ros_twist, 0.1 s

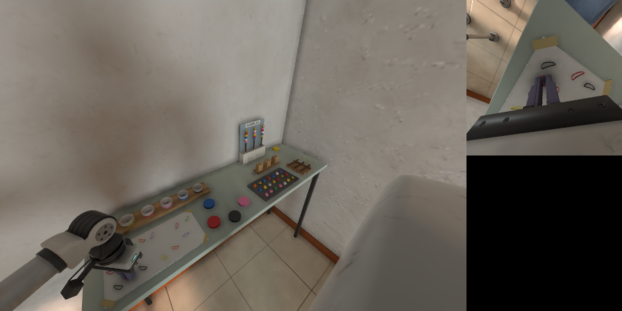R 608 52 12, 0 0 -100, 70 71 0, 9. Base. Camera 240 -56 554, 67 -54 -51, -62 -78 0

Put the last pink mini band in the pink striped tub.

twist: {linear: {x: 0.000, y: -0.001, z: 0.020}, angular: {x: 0.00, y: 0.00, z: 0.00}}
gripper: {position: 0.006}
cmd_vel: {linear: {x: 0.000, y: 0.000}, angular: {z: 0.00}}
